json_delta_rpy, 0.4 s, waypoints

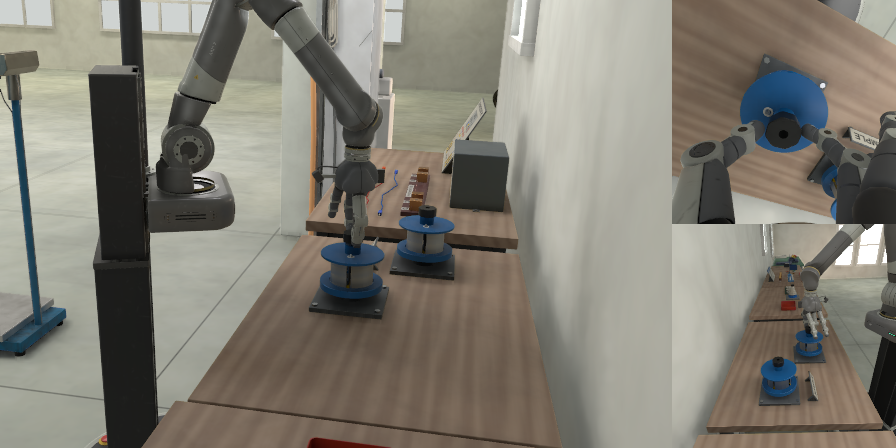R 426 -191 994, 0 0 -100, 7 100 0, 49, tips 0 -39 175, 30 122 159, 0 34 177, -30 123 158. Base. Camera -3 -1668 1508, 24 92 -31, 97 -24 4

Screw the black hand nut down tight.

{"arm": {"position": {"x": 0.3, "y": 0.5, "z": -0.1}, "rotation": {"roll": 0.0, "pitch": 0.0, "yaw": 3.6}, "grip": 0.36, "thumb": {"thumb_x": 0.0, "thumb_y": -2.3, "thumb_z": 0.7}, "index": {"index_x": 0.0, "index_y": 2.0, "index_z": -2.1}, "middle": {"middle_x": 0.0, "middle_y": 4.5, "middle_z": 0.7}, "ring": {"ring_x": 0.0, "ring_y": 1.9, "ring_z": -1.1}}, "base": {"forward": -0.1, "left": 0.0, "turn_left": 0.0}}
